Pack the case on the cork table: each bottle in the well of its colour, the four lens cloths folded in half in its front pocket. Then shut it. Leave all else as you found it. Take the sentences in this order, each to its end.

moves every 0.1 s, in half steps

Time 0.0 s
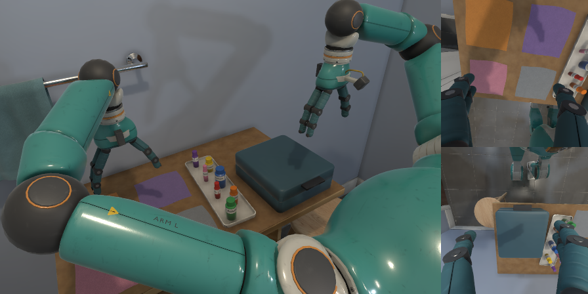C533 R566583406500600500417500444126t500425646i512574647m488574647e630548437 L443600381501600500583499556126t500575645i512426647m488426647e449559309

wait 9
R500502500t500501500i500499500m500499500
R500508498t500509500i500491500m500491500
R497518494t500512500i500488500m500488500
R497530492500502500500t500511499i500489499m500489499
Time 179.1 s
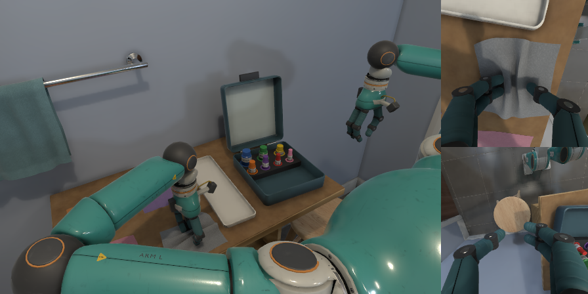C533 R606612435500600500408500460031t500476646i512523647m488523646e678572421 L476643373500600500552500414044t500532645i512472646m488471646e442583307

Lt500518501i500480501m500480501
L498506500t500513500i500483500m500483500
Lt500509500i500485500m500485500
Li500488500m500488500
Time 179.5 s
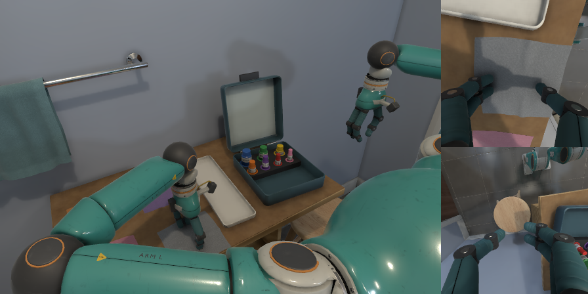C533 R606612435500600500408500460031t500476646i512523647m488523646e678572421 L476643373500600500552500414073t500545645i512455646m488455646e442583307

L500506500i500491500
Lt500497500i500503500m500504500
Lt500488499i500512500m500512500
Lt500479497i500520499m500519499
Lt500477496i500522498m500521498
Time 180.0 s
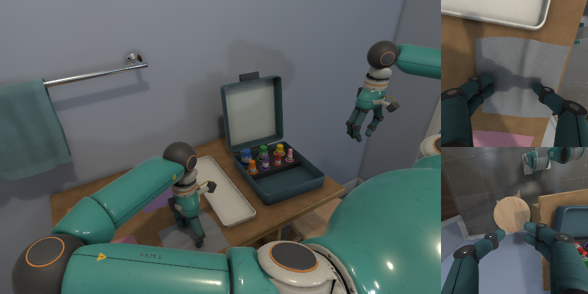C533 R606612435500600500408500460031t500476646i512523647m488523646e678572421 L476643373499600501552501414057t500535644i512460646m488461646e442583307

Lt500486497
Lt500494500i500511499m500510499
Lt500499502m500505501
Lt500502502i500503501m500502501
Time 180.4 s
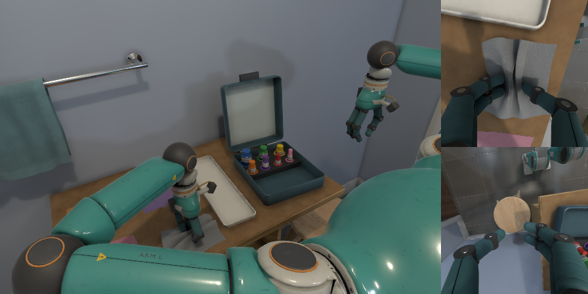C533 R606612435500600500408500460031t500476646i512523647m488523646e678572421 L476643373500600500552501414029t500521643i512476644m488475645e442583307

Lm500501501
Lt500502501
Lt500502501i500500501
L500500500500500500500t500502501
hold
L500502498498500498500m500500501
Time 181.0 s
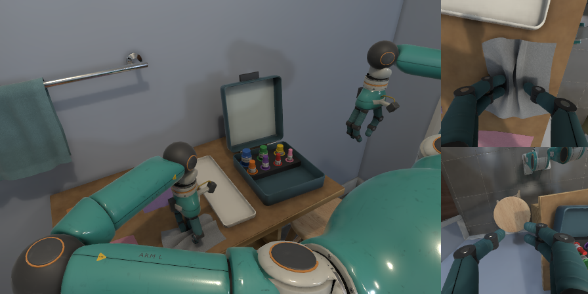C533 R606612435500600500408500460031t500476646i512523647m488523646e678572421 L476643373499600500552501414030t500524645i512477646m488476646e442583307

L500500498
L500498498
L500496500t500506501i500494501m500495501
L500496500t500514501i500486501m500485500
